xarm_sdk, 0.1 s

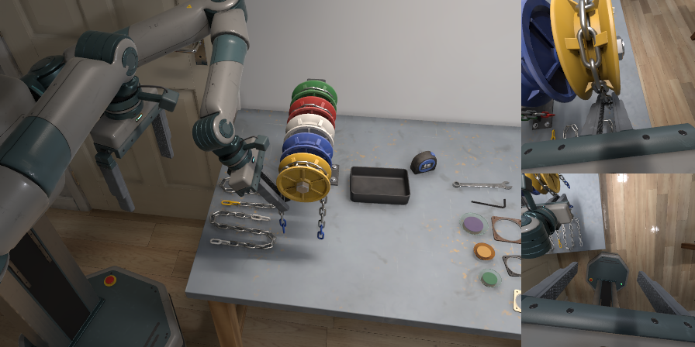R 439 55 1231, 0 0 -100, 0 -100 0, 128. L 623 268 985, 54 13 -83, 24 -97 0, 17. Base. Camera 884 -384 1869, -29 60 -74, 92 38 -5
right.set_servo_cartesian([439.1, 55.4, 1230.7, 179.9, 0.2, 0.0])
right.set_gripper_position(850)
left.set_servo_cartesian([622.9, 267.5, 984.9, -179.8, -33.8, 13.5])
left.set_gripper_position(114)
base.move(0.0, 0.0, 0.0)

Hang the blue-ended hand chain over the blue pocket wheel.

right.set_servo_cartesian([438.8, 55.2, 1230.8, 179.9, 0.1, 0.0])
left.set_servo_cartesian([580.0, 257.5, 1001.5, -179.8, -25.0, 13.5])
left.set_gripper_position(0)
base.move(0.0, 0.1, 0.0)
